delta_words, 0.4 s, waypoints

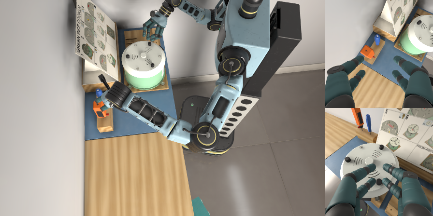R -52 960 865, -55 67 -50, -67 0 74, 13, tips 19 -14 131, 19 16 131, -19 16 131, -19 -15 131. L -195 870 457, -30 87 40, 79 0 61, 63, tips 19 39 131, 19 -40 131, -19 -39 131, -19 40 131. Base. Camera 1971, 2 90 43, 100 -2 0

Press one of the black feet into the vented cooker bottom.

R close 13t500508500i500494500m500494500r500508500 L close 1i500500500m500500500r500500500 B500500500
